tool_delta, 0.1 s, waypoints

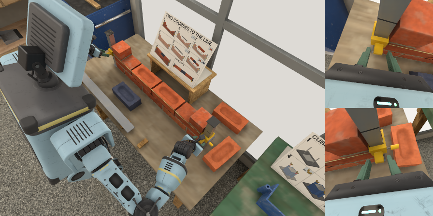R 200 1020 406, 52 71 48, 67 1 -74, 46. L -428 1021 1103, 53 71 47, 67 -1 -75, 46. Base. Camera 1191, 0 85 52, 100 0 0

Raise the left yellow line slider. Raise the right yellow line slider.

R498499522500500500500 L497500522500501500500 B500500500
